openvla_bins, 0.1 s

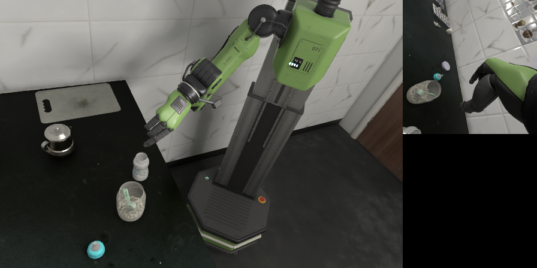R -132 7 774, -69 54 48, -21 49 -85, 33, tips 15 14 125, 15 80 125, 6 44 74, -10 40 66. Camera 854, 19 -70 -69

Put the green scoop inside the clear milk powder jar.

131 125 129 128 128 128 88 128 128 128 128 128 128 128 128 128 128 128 128
